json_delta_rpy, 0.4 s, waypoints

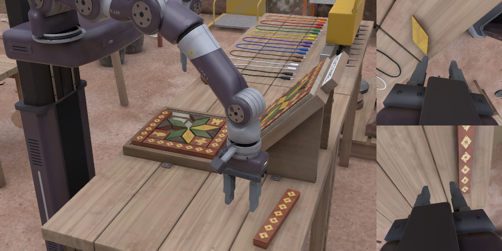R 584 -315 64, -1 0 -100, 99 -11 -1, 47. L 154 430 57, 0 0 -100, -78 -63 0, 50. Base. Camera 847 -1184 711, -36 81 -45, 92 39 -3

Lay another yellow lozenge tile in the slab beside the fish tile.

{"right": {"position": {"x": -2.9, "y": 0.2, "z": 1.9}, "rotation": {"roll": 0.0, "pitch": -0.2, "yaw": 0.0}}, "left": {"position": {"x": -2.6, "y": 0.1, "z": 0.5}, "rotation": {"roll": 0.0, "pitch": -0.2, "yaw": 0.0}}, "base": {"forward": 12.2, "left": -0.5, "turn_left": 0.1}}
